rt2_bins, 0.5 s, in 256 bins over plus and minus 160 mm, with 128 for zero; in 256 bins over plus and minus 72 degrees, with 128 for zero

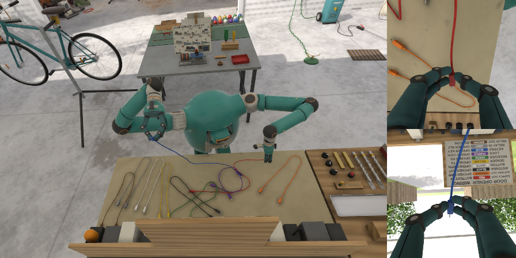R 362 -360 1430, 89 -25 -38, 27 96 1, 5, tips 0 -13 145, 12 8 146, -12 10 147. L 347 224 950, 9 6 -99, -90 42 -5, 5, tips 0 13 145, 12 -7 146, -12 -10 147. Base. Camera 926 -302 2038, -66 12 -74, 28 95 -10

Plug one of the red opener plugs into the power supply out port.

0 109 49 44 135 150 99 255 128 128 128 128 128 128 128 128 128 148 171 137 127 128 130 255 128 128 128 128 128 128 128 128 128 128 128 128
